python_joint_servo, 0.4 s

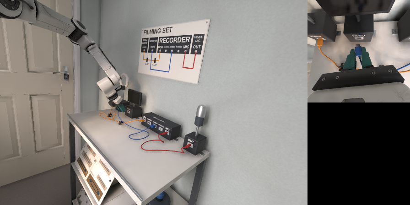R joints -41 92 136 97 -28 -43 69, 878 96 67, 63 11 -77, 18 -98 0, 20. Torso joints 526. Base. Camera 354 -712 383, 69 68 -25, 72 -69 12
arm.servo_j([-0.713, 1.614, 2.372, 1.684, -0.485, -0.751, 1.206])
arm.gripper.move(0.020)
torso.move(0.526)
base.move(0.000, 0.000, 0.000)

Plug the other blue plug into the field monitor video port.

arm.servo_j([-0.739, 1.599, 2.390, 1.609, -0.427, -0.559, 1.337])
arm.gripper.move(0.000)
